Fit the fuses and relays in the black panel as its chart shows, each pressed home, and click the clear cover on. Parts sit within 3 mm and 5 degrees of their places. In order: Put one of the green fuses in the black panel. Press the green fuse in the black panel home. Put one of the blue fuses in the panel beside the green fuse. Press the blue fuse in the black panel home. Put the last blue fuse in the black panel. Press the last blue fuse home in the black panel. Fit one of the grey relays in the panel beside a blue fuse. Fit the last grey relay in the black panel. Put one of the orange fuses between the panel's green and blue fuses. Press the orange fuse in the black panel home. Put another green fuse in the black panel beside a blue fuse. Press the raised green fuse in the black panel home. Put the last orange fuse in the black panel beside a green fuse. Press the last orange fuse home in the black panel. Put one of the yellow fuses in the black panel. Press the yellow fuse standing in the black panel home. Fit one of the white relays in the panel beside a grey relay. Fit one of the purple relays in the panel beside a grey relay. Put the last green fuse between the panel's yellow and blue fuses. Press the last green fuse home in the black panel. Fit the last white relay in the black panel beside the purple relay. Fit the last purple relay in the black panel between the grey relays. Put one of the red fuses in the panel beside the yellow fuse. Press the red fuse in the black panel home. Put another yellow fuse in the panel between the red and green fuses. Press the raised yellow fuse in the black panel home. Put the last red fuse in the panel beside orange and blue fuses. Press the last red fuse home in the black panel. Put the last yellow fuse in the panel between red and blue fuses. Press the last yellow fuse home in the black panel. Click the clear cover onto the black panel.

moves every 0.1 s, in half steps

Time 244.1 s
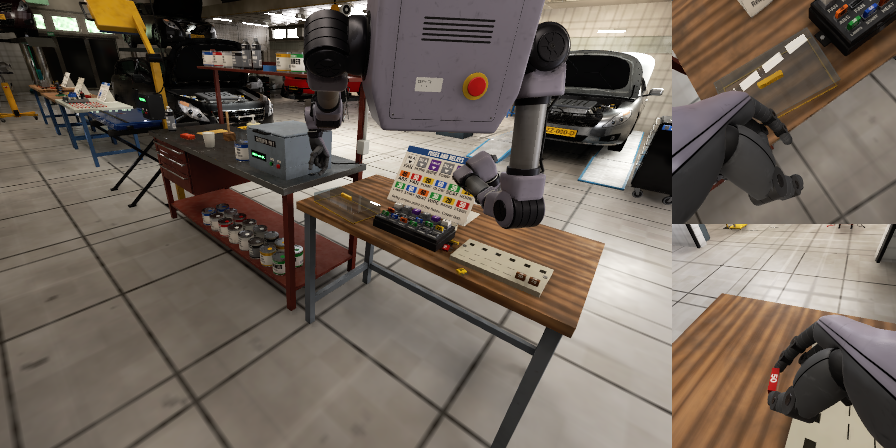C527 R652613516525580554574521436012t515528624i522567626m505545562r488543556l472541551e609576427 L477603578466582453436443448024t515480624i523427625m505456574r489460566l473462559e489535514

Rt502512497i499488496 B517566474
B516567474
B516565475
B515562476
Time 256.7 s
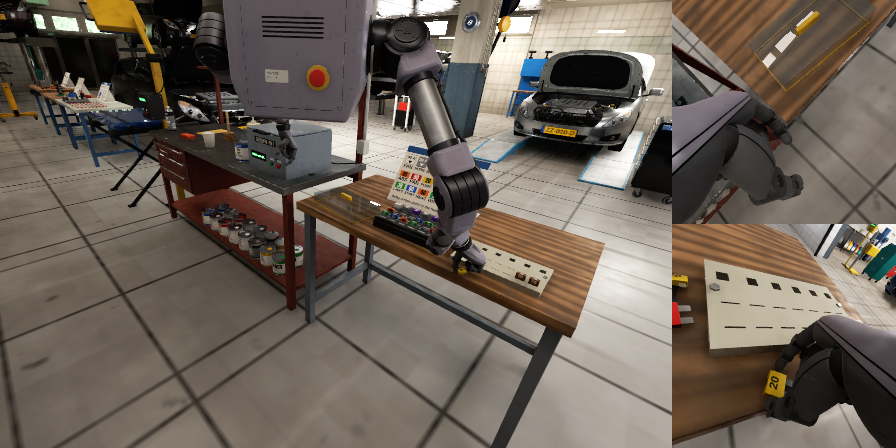C527 R613654472497599515599501512019t515522625i523571626m505543575r489540566l473538560e564557403 L439603608459582460428444460024t515480624i523427625m505456574r489460566l473462559e439535542

Rt500506500i499494500
R498508498t501508498i500491498m500500499r500500499l500500499
Rt502516496i499483495m500500497r500500497l500500497
Rt502521494i498481493
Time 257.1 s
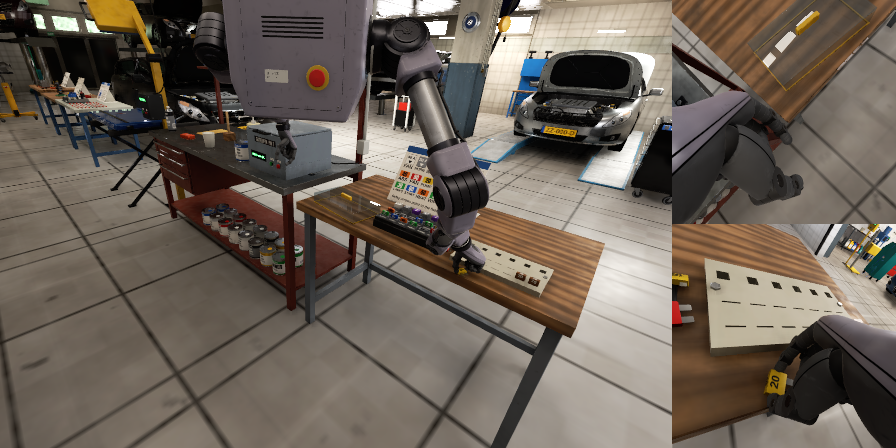C527 R613655472496599515599502512013t515526624i522565625m505543573r489540565l473538558e564557403 L439603608459582460428444460024t515480624i523427625m505456574r489460566l473462559e439535542

Ri499484495m500500497r500500497l500500497
R502502498i499484495m500500497r500500497l500500498
R502496498m500500497r500500497l500500498
R500486498t503518495m500500497r500500497l500500498
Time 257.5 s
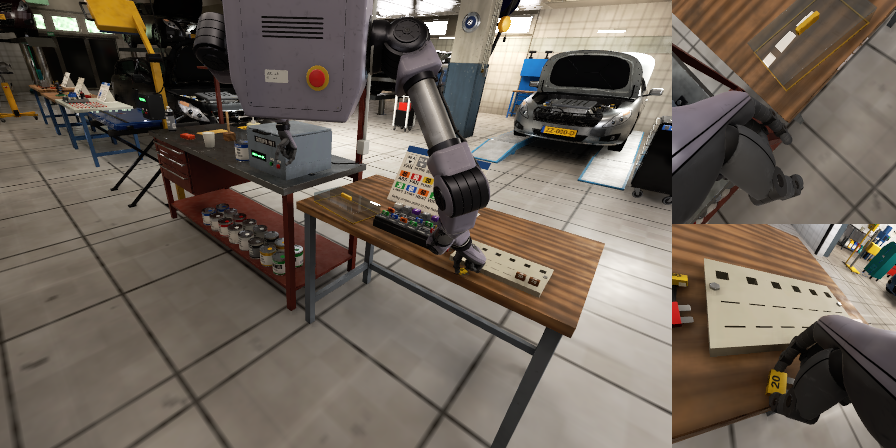C527 R613654472496599515599502512011t513528624i522565625m505543569r489540561l473538555e564557402 L439603608459582460428444460024t515480624i523427625m505456574r489460566l473462559e439535542

R500472500t503510498i499490497m500500497r500500497l500500498
R510464510500496500500t504505500i500496499m500500497l500501498
R530458527498486502500t504504500m500500497r500501498
R547460544498478502500i500497499m500501499r500502499l500501499
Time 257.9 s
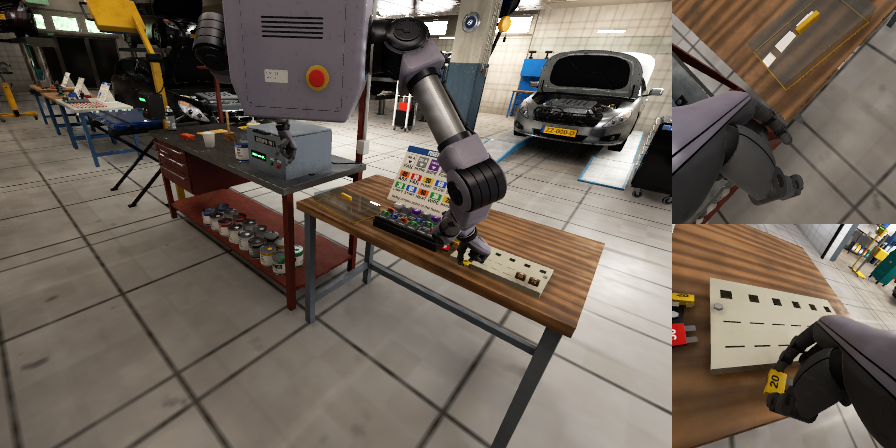C527 R617646476494599514598503519013t515526625i522566625m505543565r488541558l473538553e570552400 L439603608459582460428444460024t515480624i523427625m505456574r489460566l473462559e439535543

R560468558500472500500t501504499m500501501r500501501l500501501
R555486555500472500500t500504499
R545504542502478498500m500500502r500500502
R530510527502486498500t500505499i500495499r500500501
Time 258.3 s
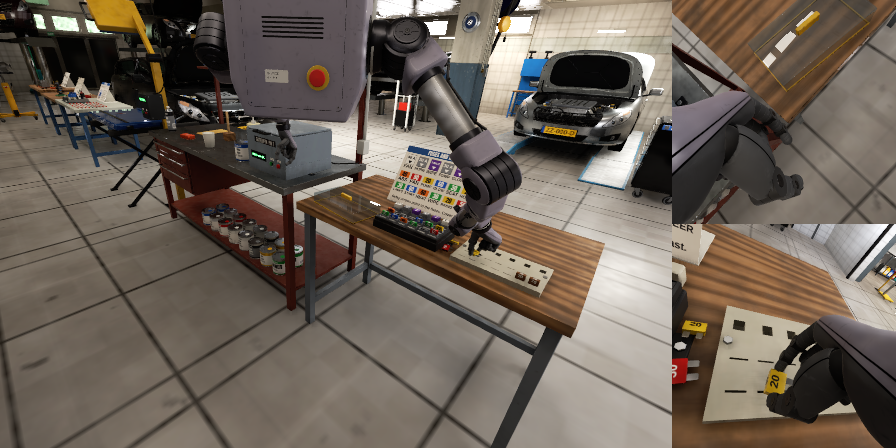C527 R628644486492599514593502536014t515526624i522566625m505544567r488542559l472539554e581551408 L439603608459582460428444460024t515480624i523427625m505456574r489460566l473462559e440535542

Rt500508498i499493498m500500499
R503500504t501507499r500500498l500500499
R500500500t501505499i500495499r500500499
hold
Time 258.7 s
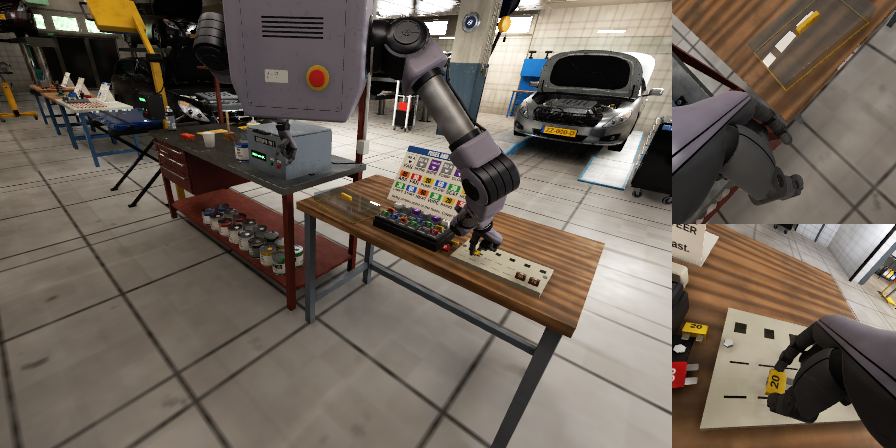C527 R629644487492599513593502537013t514527624i522566625m505544566r488542558l472539553e581552409 L439603608459582460428444460024t515480624i523427625m505456574r489460566l473462559e440535542

Rm500500501 B497496500
Rt501504499r500500501l500500501 B489487501
Ri499496499 B480476501
Rm500500501 B474469501
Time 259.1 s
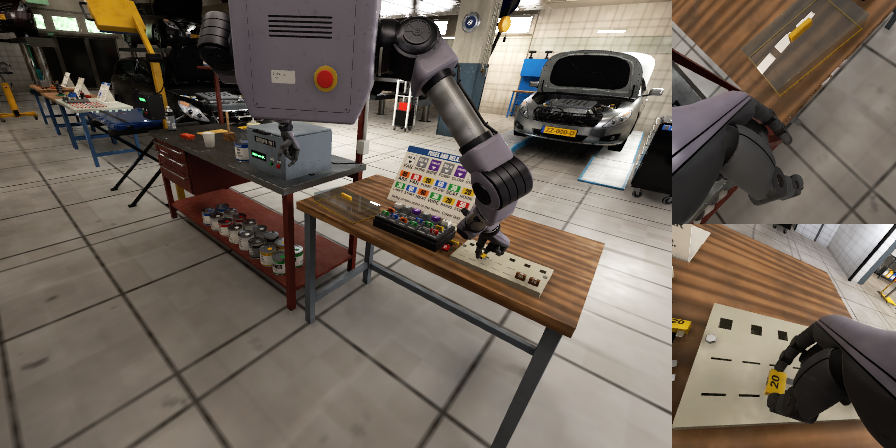C527 R634644481492599513593502537013t514526624i522566625m505544567r488542559l472539554e585552404 L445603602459582460428444460024t515480624i523427625m505456574r489460566l473462559e444535537

Rr500500501 B474469501
B482478501
hold
Rt501505499
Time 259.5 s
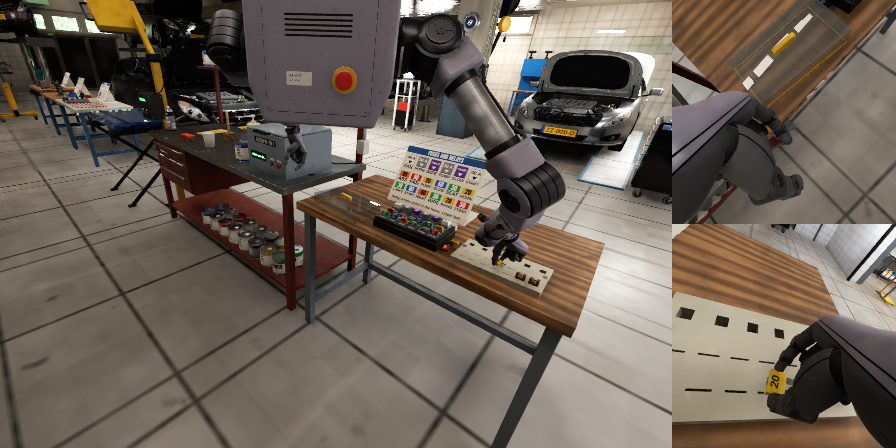C527 R642644473492599514593502538013t514526624i522566625m505544567r488542560l472539554e594551395 L452603593459582460428444460024t515480624i523427625m505456574r489460566l473462559e452535528

hold
Rr500500499
hold
hold
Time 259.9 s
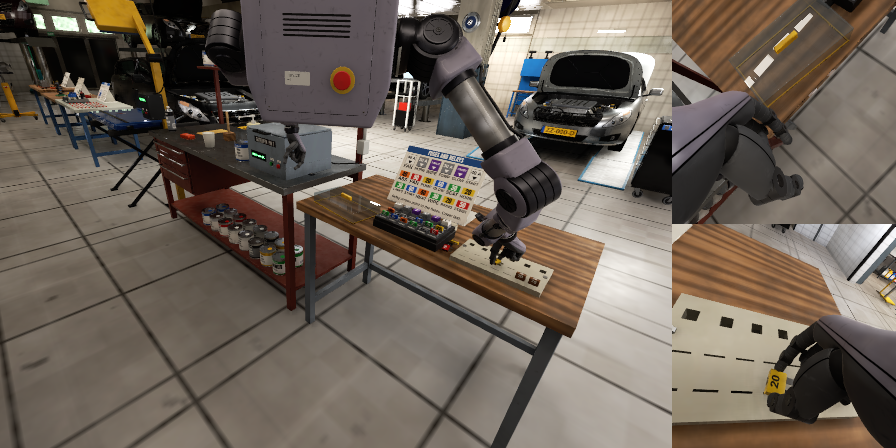C527 R641644474492599514593502538013t514527624i522566625m505544567r488542559l472539554e593552395 L451603594459582460428444460024t515480624i523427625m505456574r489460566l473462559e451535528

hold
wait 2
R498500498
hold
R498500498
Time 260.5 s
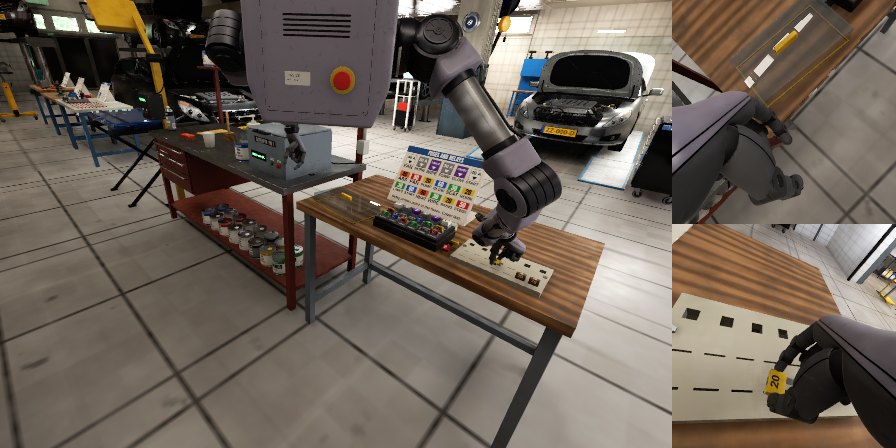C527 R641644473492599513593502538013t514527624i522566625m505544567r488542559l472539554e593551395 L451603594459582460428444460024t515480624i523427625m505456574r489460566l473462559e451535528

R498502498
R500516498
R500528500
R498526502
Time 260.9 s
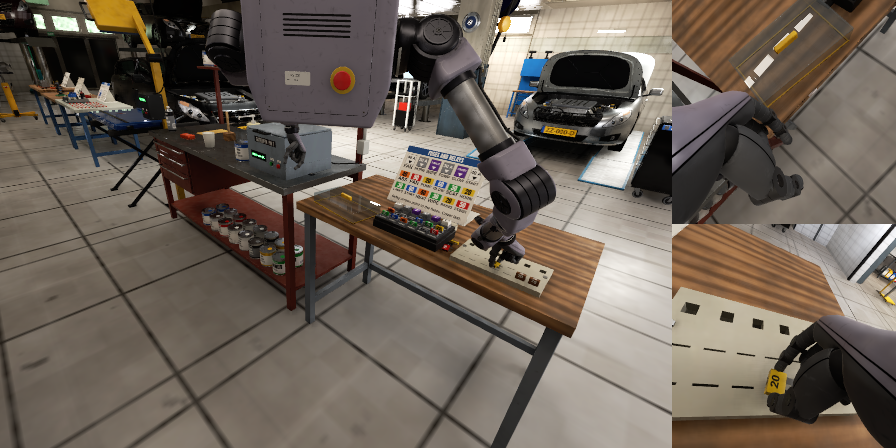C527 R641647473492599513593502538013t514527624i522566625m505544567r488542559l472539554e591554396 L451603594459582460428444460024t515480624i523427625m505456574r489460566l473462559e451535528

R500516500
R500508500
R500502500
hold
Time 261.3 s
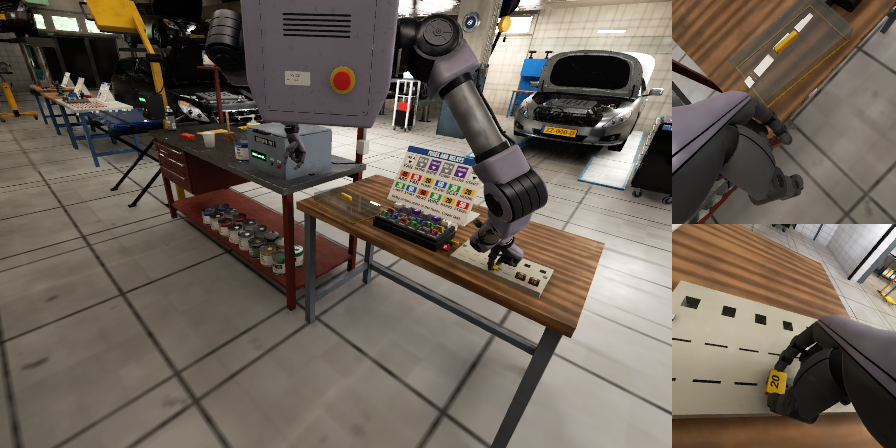C527 R640650473492599513593502538013t514527624i522566625m505544567r488542559l472539554e590556398 L451603594459582460428444460024t515480624i523427625m505456574r489460566l473462559e451535528

Rt502505499i500495499m500500499
Rt501504499i499496499
Rt500501500i500499500m500499500
R500498500498500498500t499500500i500501500m500500501
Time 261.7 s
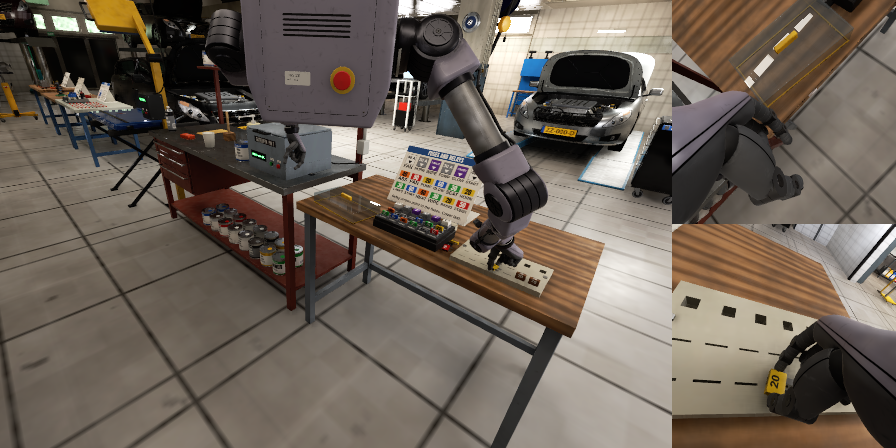C527 R641650473492599513593502538014t514526624i522567626m505544567r488542559l472539554e590556398 L451603594459582460428444460024t515480624i523427625m505456574r489460566l473462559e451535528

R499496504484500491500t500499500
R496496509470500479500t500499500i500501500
R492498512458498471500t500499500i500501500
R490500512449498467500t500497500i500503500
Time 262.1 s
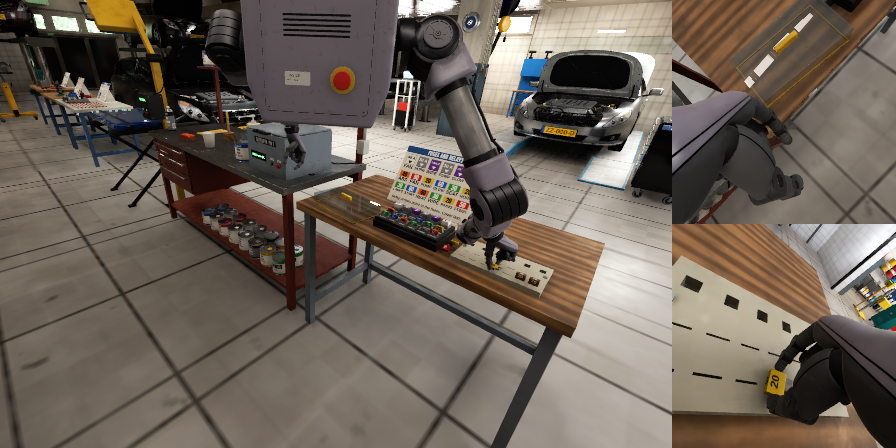C527 R640649474509599489592496539016t514525624i522568626m505544568r488542559l472539554e585561402 L451603594459582460428444460024t515480624i523427625m505456574r489460566l473462559e451535528

R492502512442498464500t500494500i500506500m500500502r500499502l500499502
R490502514440498461500m500500504r500499504l500499503
R490504514440498461500m500499505r500499505l500499504
R490506514444500464500t501498500r500499504l500499503
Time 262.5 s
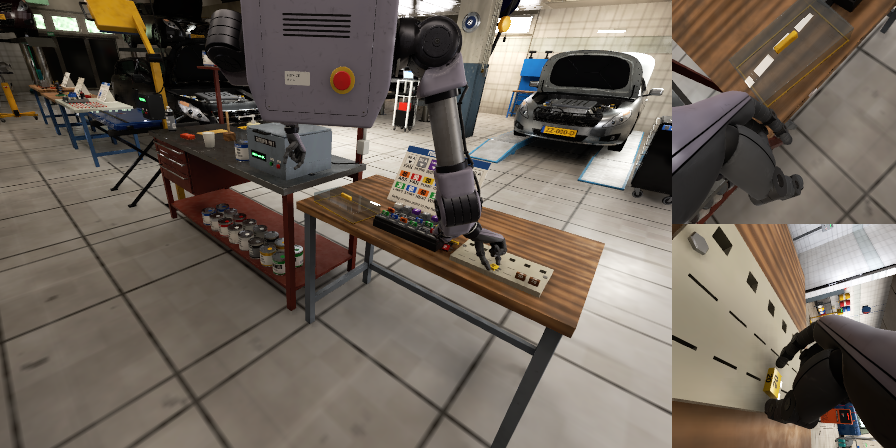C527 R640649475534579449590489543024t514519624i523574626m505543572r489540564l473538558e572573421 L451603594459582460428444460024t515480624i523427625m505456574r489460566l473462559e451535528

R492506512451500469500m500500502
R493504507461498475500m500500501r500500502l500500501
R496508503479498486500m500500501l500500501
R500510500m500500501
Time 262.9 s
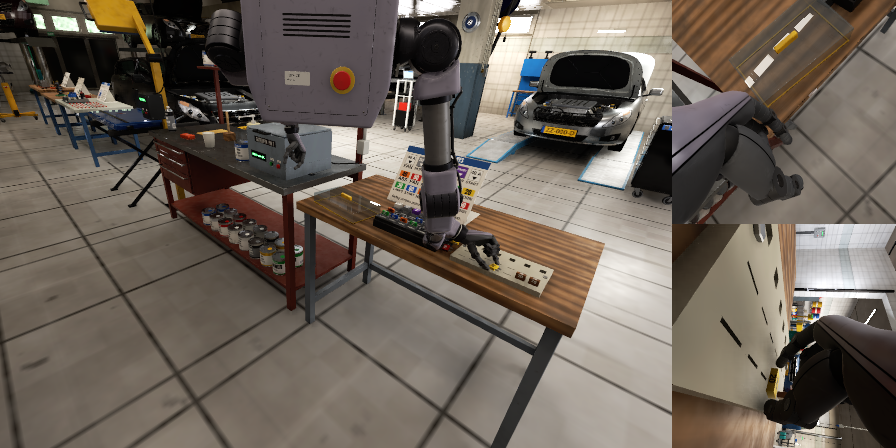C527 R639649476545559433587486547025t514519624i523574626m505543574r489540566l473538559e567576437 L451603594459582460428444460024t515480624i523427625m505456574r489460566l473462559e451535528

R500508500
R500504498500500500500
hold
Rt503500500
R500504498t503502500i500498500
Rt502505500i500495500
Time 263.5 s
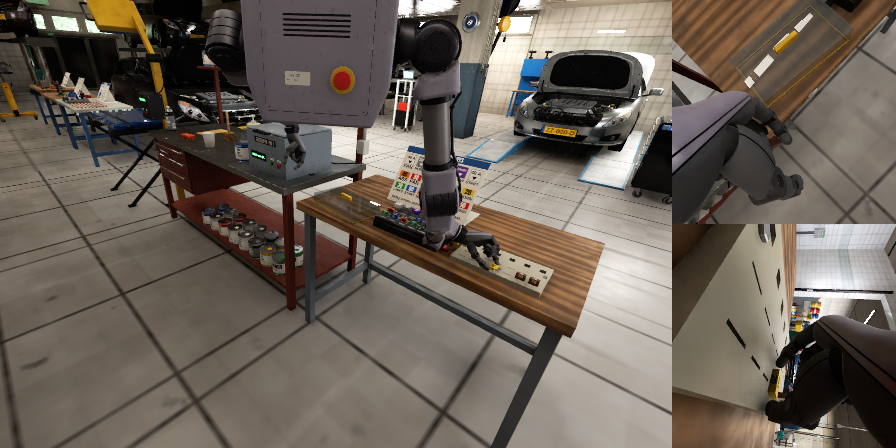C527 R639650476546558433587486547025t513519624i523574626m505543574r489540566l473538559e567576438 L451603594459582460428444460024t515480624i523427625m505456574r489460566l473462559e451535528

R500506498t502509500i499492500
Rt502511500i499489500
Rt502509498i499489497m500500499r500500499l500500499
R495500495t502519495i498477493m500500497r500500497l500500497
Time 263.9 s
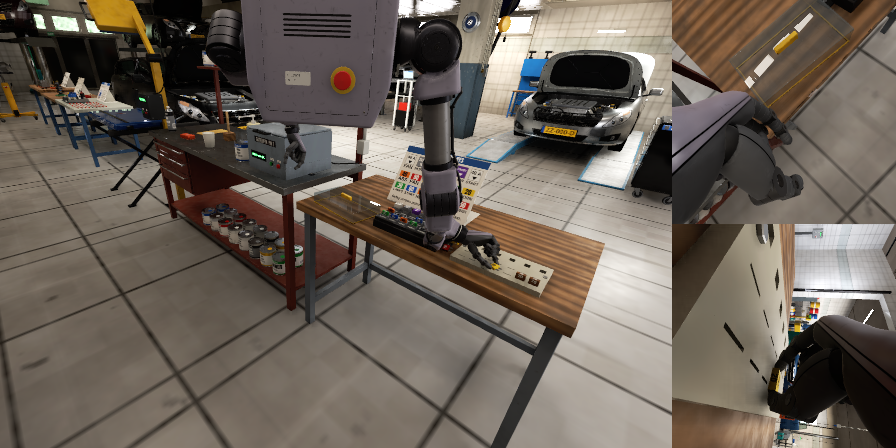C527 R639650476546558433587485547012t515528624i522567625m505543574r489540566l473538559e567576439 L451603594459582460428444460024t515480624i523427625m505456574r489460566l473462559e451535528

R495492495t503526490i498470487
R500478498t503524492i498477491m500500497r500500497l500500497
R501468504504502501500t504516496i499487496m500500497r500500497l500500498
R486470513524510499500t505512497i499490497m500500497l500500498
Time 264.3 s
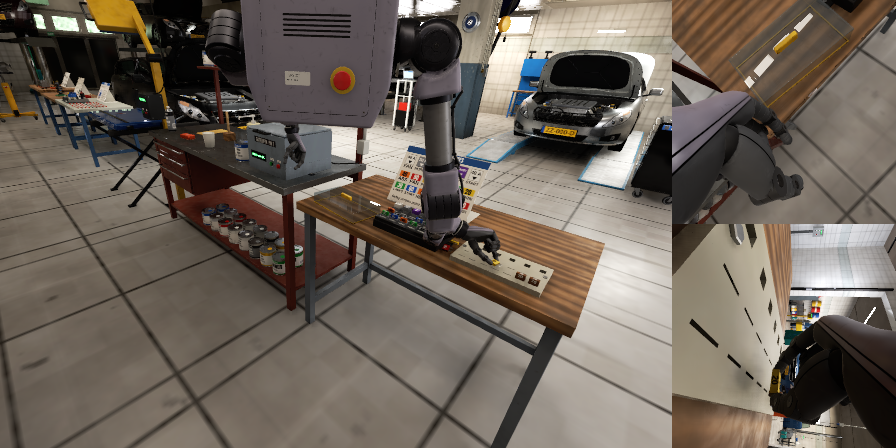C527 R638645476544561435588484545011t512528624i522565625m505544570r489540561l473538555e567576434 L451603594459582460428444460024t515480624i523427625m505456574r489460566l473462559e451535528

R472474524547518499500t506512497m500500497r500500497l500500498
R463474531559526499500m500500497l500501498
R460474534563530500500t503514496i499487496m500500497r500501497l500501498
R458474537565534500500t502512497i499488497m500500497r500501497l500501498
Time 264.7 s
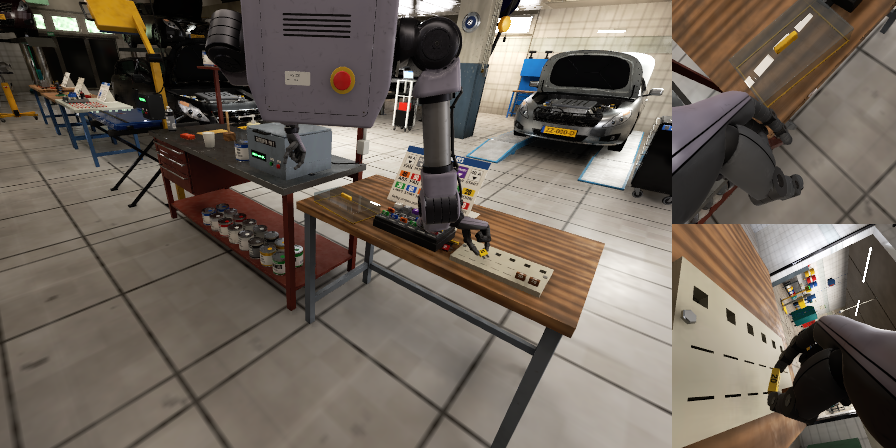C527 R630640484534585461594470515012t514528624i522566625m505544566r488541558l473539553e564576429 L451603594459582460428444460024t515480624i523427625m505456574r489460566l473462559e451535528

R458474535565536500500m500500497
R458474535564536502500m500501498r500501498l500501499
R456474535564538502500l500501499
R456476535562540504500
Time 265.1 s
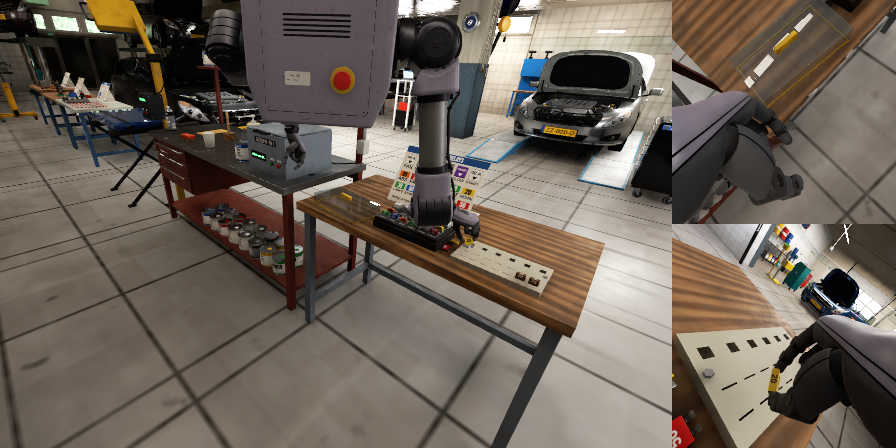C527 R620634494527596498593473473012t514528624i522566626m505544563r488542556l472540551e559576426 L451603594459582460428444460024t515480624i523427625m505456574r489460566l473462559e451535528

R456478537562542506500
R458478535560542507500m500501499r500501500l500501500
R456478535556544508500t503513497i499487496
R454478537556546508500t503512497i499488496
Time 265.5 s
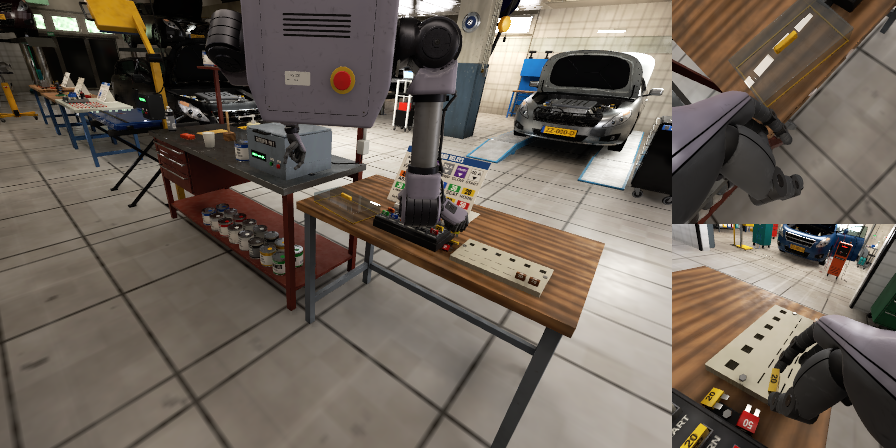C527 R610629503527591532578499437013t514528624i522566626m505545562r488543556l472541551e552577427 L451603594459582460428444460024t515480624i523427625m505456574r489460566l473462559e451535528

R456480537554544508500
R464486527542536508500t503514496i499487496
R477492519528524507500
R490494510513512504500t502512497i499489497
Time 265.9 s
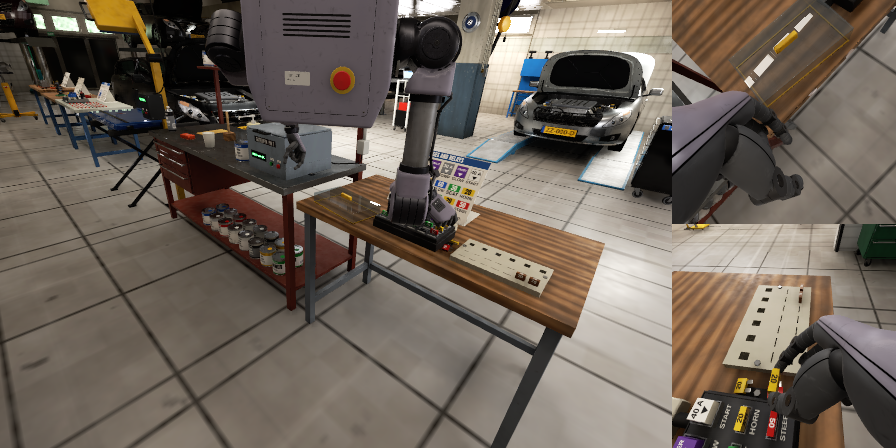C527 R603626509533581549561522424012t515528624i522566625m505545562r488543556l472541551e545577429 L451603594459582460428444460024t515480624i523427625m505456574r489460566l473462559e451535528

hold
R500500500500500500500
hold
B501501500
B506508500
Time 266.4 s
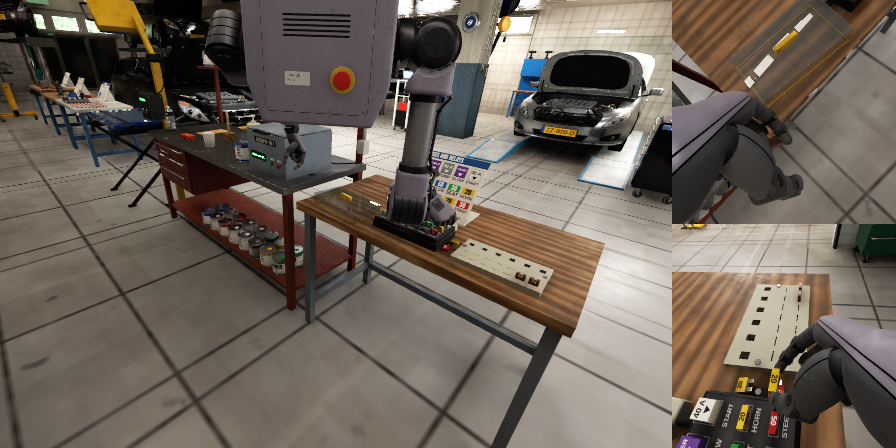C527 R603626509533580549560522423013t514528624i522566626m505545562r488543556l472541551e545577430 L451603594459582460428444460024t515480624i523427625m505456574r489460566l473462559e451535528

B514521500
B521532501
B524536501
B521532500
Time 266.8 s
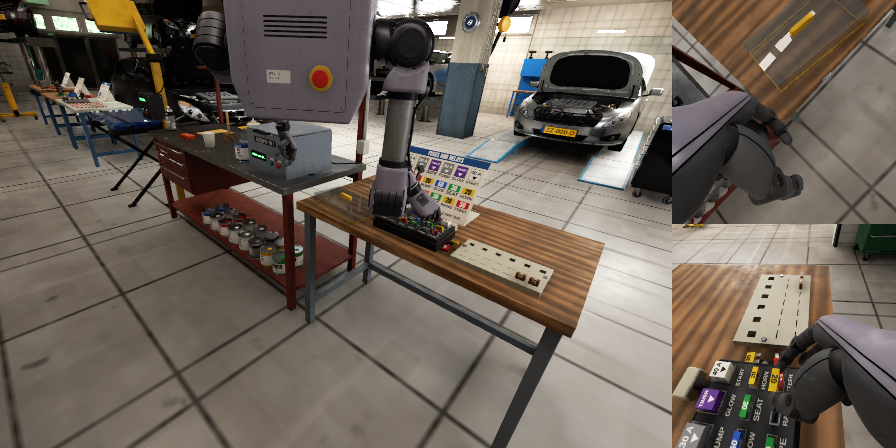C527 R591626521533580550560523423013t514528624i522566626m505545562r488543556l472541551e534577439 L438602606459582460428444460024t515480624i523427625m505456574r489460566l473462559e441535538

B513519500
hold
hold
hold
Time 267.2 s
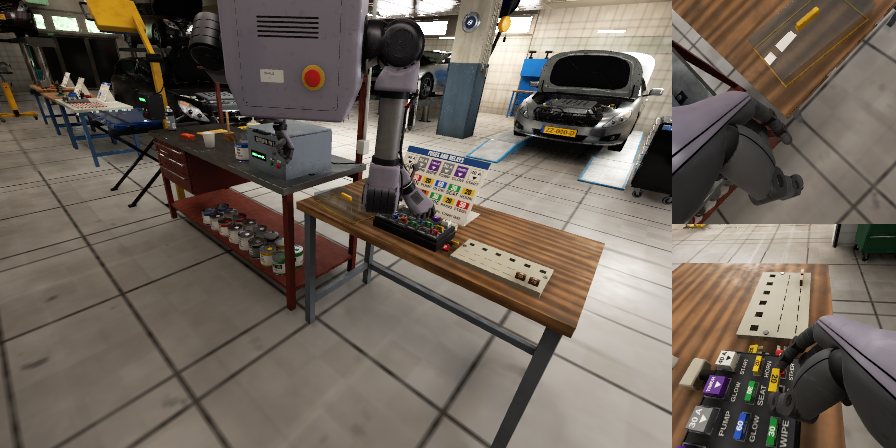C527 R589626523533580549560522423013t514528624i522566626m505545562r488543556l472541551e530577444 L436603608459582459428444460024t515480624i523427625m505456574r489460566l473462559e436535542

hold
hold
hold
R500534500498504498500
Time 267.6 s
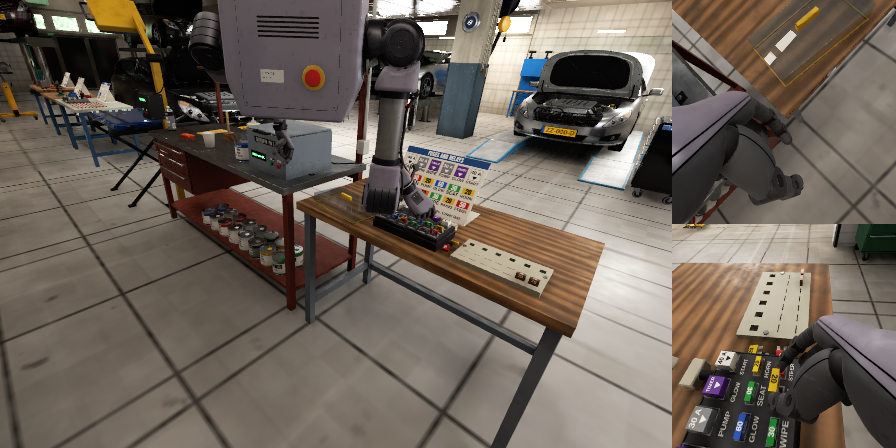C527 R589627523533580549560522423013t514528624i522566626m505545562r488543556l472541551e530577443 L436603608459582460428444460024t515480624i523427625m505456574r489460566l473462559e437535542

R500564500495508497500
R500554500
R500528500t503515496i499486496
R502512500t503513496i499488496
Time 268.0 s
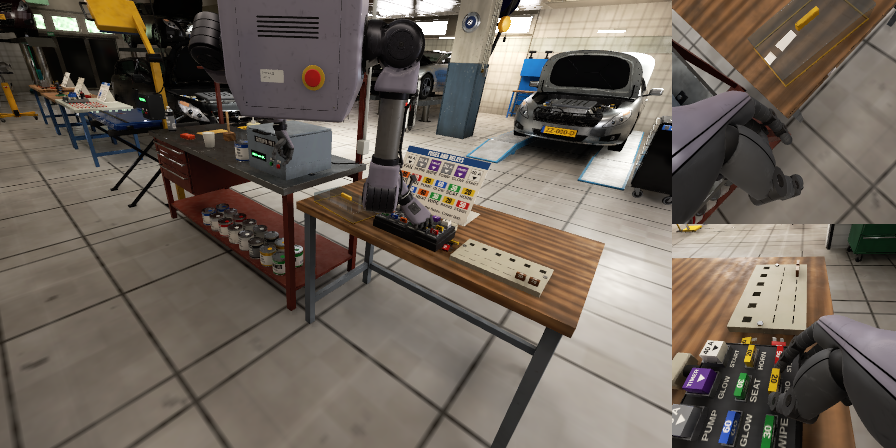C527 R589637523536581547558520421012t514528624i522566626m505545562r488543556l472541551e530578447 L436603608459582460428444460024t515480624i523427625m505456574r489460566l473462559e437535542

R502506502t503512497i499489497
R500502502
R498502500
hold
